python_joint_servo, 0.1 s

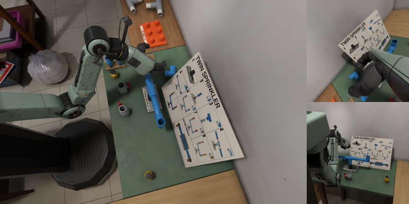R joints -15 29 117 -14 -105 95, 705 144 237, 53 55 -64, 41 -83 -38, 78, tips 19 8 149, 30 105 150, 9 105 150, -13 48 80. Torso joints 582. Base. Camera 595 -270 821, 8 34 -94, 96 -28 -2
arm.servo_j([-0.261, 0.503, 2.037, -0.237, -1.829, 1.650])
arm.gripper.move(0.078)
arm.move_thumb(0.019, 0.008, 0.149)
arm.move_index(0.030, 0.105, 0.150)
arm.move_middle(0.009, 0.105, 0.150)
arm.move_ring(-0.013, 0.048, 0.080)
torso.move(0.582)
base.move(0.000, 0.000, 0.000)

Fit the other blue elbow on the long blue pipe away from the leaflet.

arm.servo_j([-0.301, 0.562, 1.928, -0.306, -1.815, 1.523])
arm.move_middle(0.008, 0.105, 0.150)
arm.move_ring(-0.013, 0.048, 0.079)
